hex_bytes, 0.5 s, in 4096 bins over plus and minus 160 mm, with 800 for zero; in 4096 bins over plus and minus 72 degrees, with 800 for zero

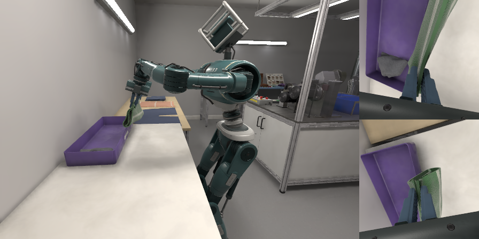R -264 207 1133, -30 95 -4, 95 30 11, 8. L -237 205 882, -31 95 -4, 94 31 12, 8. Base. Camera 1276, 0 30 95, 100 -1 0

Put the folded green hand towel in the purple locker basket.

7F93E597A8F17FB805F608113E998E8F280A7FFF57800800800
